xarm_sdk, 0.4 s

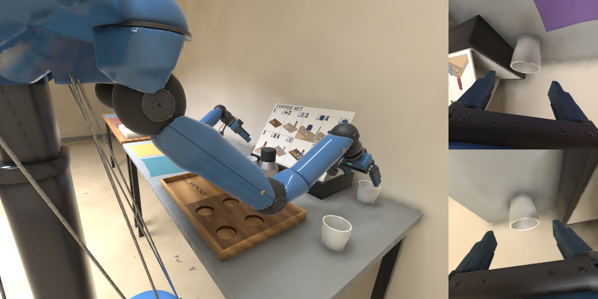R 788 -265 923, 66 -6 -75, 9 100 0, 94. L 769 358 933, 61 -43 -67, 58 82 0, 89. Base. Camera -14 -579 1233, 53 80 -30, 84 -55 2
right.set_servo_cartesian([788.2, -264.7, 923.2, -180.0, 41.8, 175.0])
right.set_gripper_position(850)
left.set_servo_cartesian([768.8, 358.0, 932.6, -179.9, 48.0, 144.9])
left.set_gripper_position(804)
base.move(0.0, 0.0, 0.0)

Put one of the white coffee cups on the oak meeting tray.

right.set_servo_cartesian([788.2, -264.9, 902.2, -180.0, 41.8, 175.0])
left.set_servo_cartesian([768.4, 357.4, 911.8, -179.8, 48.1, 145.0])
base.move(-0.2, 0.0, 0.0)
